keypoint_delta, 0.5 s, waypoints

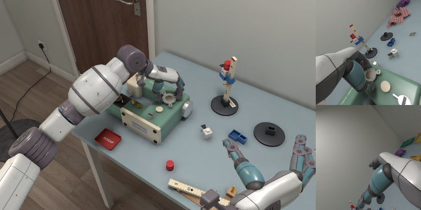R 209 481 337, 12 15 98, 99 -13 -10, 119, tips 21 -14 152, 30 130 154, 6 130 155. L 26 808 815, 8 100 1, -94 8 -32, 51, tips 21 -21 153, 34 -93 155, 9 -93 155. Base. Camera 931, -2 72 69, 100 2 0

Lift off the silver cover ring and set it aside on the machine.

R500500500 L500501500482502494517499506t500508500i500491500m500489500 B500500500
